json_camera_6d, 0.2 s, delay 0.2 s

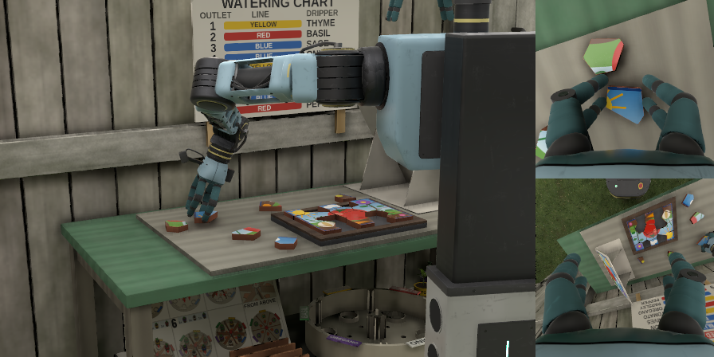R 346 -372 1732, 1 97 23, -99 4 -13, 112, tips 19 -66 131, 19 66 131, -19 66 131, -19 -66 131. L -170 77 1846, -37 92 15, -17 -23 96, 44, tips 19 31 131, 19 -29 131, -19 -34 131, -19 34 131. Base. Camera 545, -1 -97 -23
{"right": {"position": [0.346, -0.372, 1.732], "rotation": [0.137, 0.225, -0.965, -0.990, 0.044, -0.131], "gripper": 0.112, "thumb": [0.019, -0.066, 0.131], "index": [0.019, 0.066, 0.131], "middle": [-0.019, 0.066, 0.131], "ring": [-0.019, -0.066, 0.131]}, "left": {"position": [-0.170, 0.077, 1.846], "rotation": [-0.912, -0.332, -0.242, -0.172, -0.228, 0.958], "gripper": 0.044, "thumb": [0.019, 0.031, 0.131], "index": [0.019, -0.029, 0.131], "middle": [-0.019, -0.034, 0.131], "ring": [-0.019, 0.034, 0.131]}, "base": [0.000, 0.000, 0.000]}

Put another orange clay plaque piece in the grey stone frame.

{"right": {"position": [0.346, -0.372, 1.731], "rotation": [0.137, 0.226, -0.964, -0.990, 0.043, -0.131], "gripper": 0.112, "thumb": [0.019, -0.066, 0.131], "index": [0.019, 0.066, 0.131], "middle": [-0.019, 0.066, 0.131], "ring": [-0.019, -0.066, 0.131]}, "left": {"position": [-0.105, 0.043, 1.849], "rotation": [-0.919, -0.393, 0.020, 0.120, -0.232, 0.965], "gripper": 0.046, "thumb": [0.019, 0.031, 0.131], "index": [0.019, -0.031, 0.131], "middle": [-0.019, -0.028, 0.130], "ring": [-0.019, 0.028, 0.131]}, "base": [0.000, 0.000, 0.000]}
